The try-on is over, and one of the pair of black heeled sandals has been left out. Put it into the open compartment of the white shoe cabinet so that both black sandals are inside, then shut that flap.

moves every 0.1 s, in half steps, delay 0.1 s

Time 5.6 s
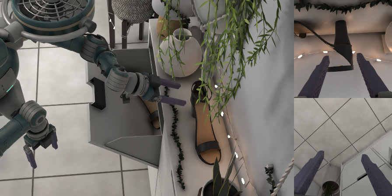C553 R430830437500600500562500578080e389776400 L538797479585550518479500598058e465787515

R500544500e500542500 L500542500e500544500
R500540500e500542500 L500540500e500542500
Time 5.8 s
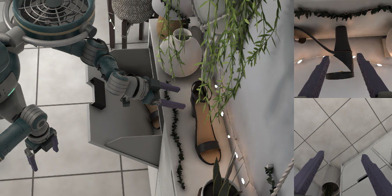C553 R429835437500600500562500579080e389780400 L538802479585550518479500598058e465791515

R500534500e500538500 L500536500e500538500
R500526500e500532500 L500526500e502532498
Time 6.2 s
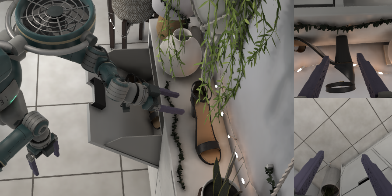C553 R429841437500600500562500579080e389787400 L538808479584550518479500598058e465798515

hold
hold
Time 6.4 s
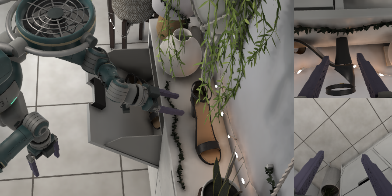C553 R429841437500600500562500578080e389788400 L537809479584550518479500598058e465799515

L523518503502498500500
L547534508
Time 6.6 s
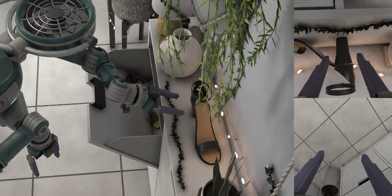C553 R429841437500600500562500578080e389788400 L540810479584550519478500598058e465799514

L556536510
L554534511
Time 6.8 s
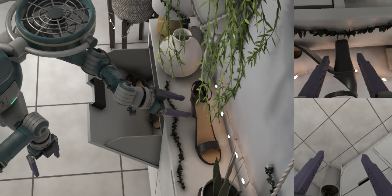C553 R429841437500600500562500578080e389788400 L546814480584550520477499597058e465799513

L550530511500500498500
L543526509
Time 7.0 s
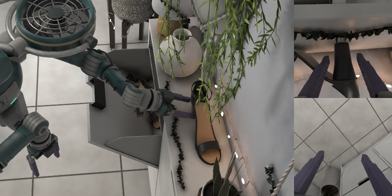C553 R429841437500600500562500578080e389788400 L551818481584550520477500597058e465798511

L526516505500500500500
hold
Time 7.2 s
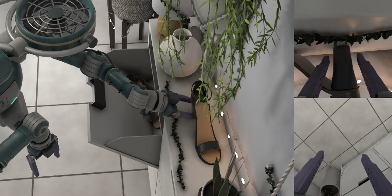C553 R429842437500600500562500578080e389788400 L554819482584550520477500597058e465797509

hold
hold
L500500500500500500460
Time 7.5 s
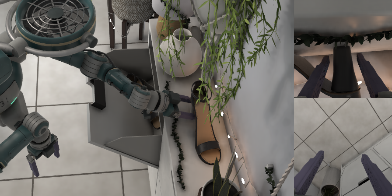C553 R429842437500600500562500578080e389788400 L554819482584550520477500597058e465797509

L500500500500500500460
L500500500500500500460
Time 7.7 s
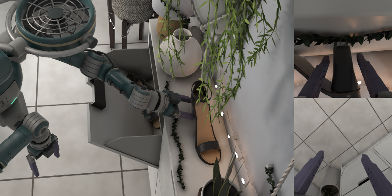C553 R429842437500600500562500578080e389788400 L554819482584550520477500597052e465797509

L500500500500500500460
L500500500500500500460
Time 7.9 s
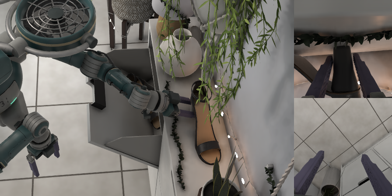C553 R429842437500600500562500578080e389788400 L554819482584550520477500597038e465797509

L500500500500500500490
L498496500500500500490
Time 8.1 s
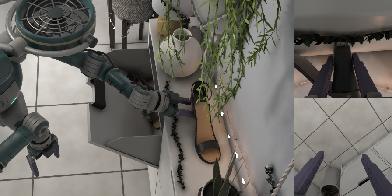C553 R429842437500600500562500578080e389788400 L554819482584550520477500597037e465797509

L492472500500500500490
L480448500498500500500
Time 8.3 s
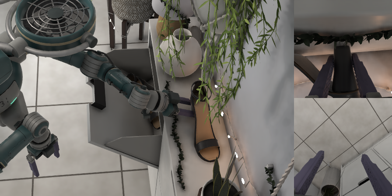C553 R429842437500600500562500578080e389788400 L553817482584550520477499597036e465797510

L449448501497500503500
L417464506499502504500e503510549
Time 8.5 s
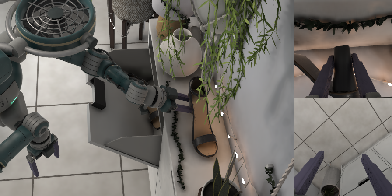C553 R430841437500600500562500578080e389788400 L548811482584551519478500597035e466797513

L397484508499502506500
L395496509498500509490
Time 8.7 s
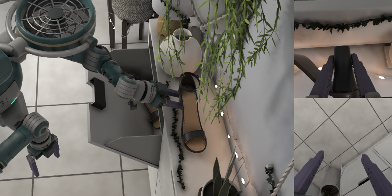C553 R429842437500600500562500578080e389788400 L537809483583553518479500598034e466799519

L416500510498500509500
L441502509499500506500
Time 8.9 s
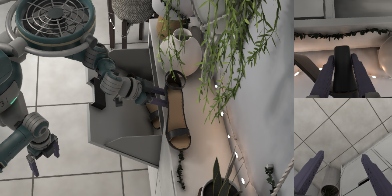C553 R429842437500600500562500578080e389788400 L527809484582555517480500598034e465801522

L451502509499500504500
L449498503498502502500e509466531
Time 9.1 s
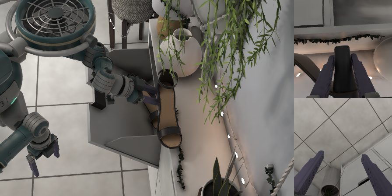C553 R429842437500600500562500578080e389788400 L522809485581557517480500598034e464802523

L438508518497502507500e516424562
L424522544497500513500e508416580
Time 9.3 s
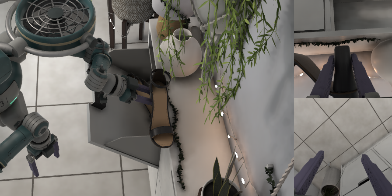C553 R429841437500600500562500578080e389788400 L515810486580558515482500598033e466794529

L422540564498502517500e490438584
R500500500 L431550577498502519500e473470592
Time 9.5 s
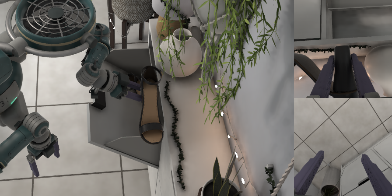C553 R429842437500600500562500578080e389788400 L507814492577562514483499599033e465787539

L449556585498502519500e458482595
L466558587498502517500
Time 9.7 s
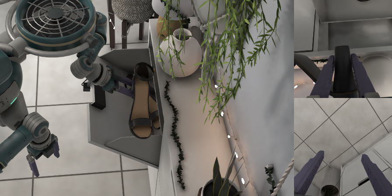C553 R429842437500600500562500578080e389788400 L501820501573567512484499599033e461785549

L473560590496502517500
L473560590496504517500
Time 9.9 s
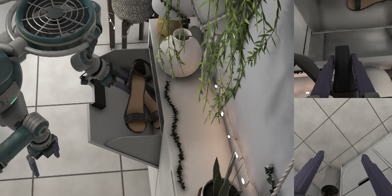C553 R429842437500600500562500578080e389788400 L498826511569572511486499599033e453781560

L474558588497504515500
L476556587499502513500
